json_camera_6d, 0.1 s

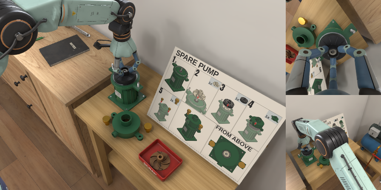R -69 -99 993, 1 67 75, 49 -65 58, 28, tips 0 -23 145, 19 10 145, -19 10 145. Camera 1625, -2 -66 -75
{"arm": {"position": [-0.069, -0.099, 0.993], "rotation": [-0.870, -0.361, 0.335, 0.492, -0.653, 0.575], "gripper": 0.028, "thumb": [0.000, -0.023, 0.145], "index": [0.019, 0.010, 0.145], "middle": [-0.019, 0.010, 0.145]}}

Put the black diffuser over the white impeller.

{"arm": {"position": [-0.069, -0.098, 0.993], "rotation": [-0.870, -0.361, 0.335, 0.492, -0.652, 0.576], "gripper": 0.034, "thumb": [0.000, -0.027, 0.145], "index": [0.022, 0.012, 0.145], "middle": [-0.022, 0.012, 0.145]}}
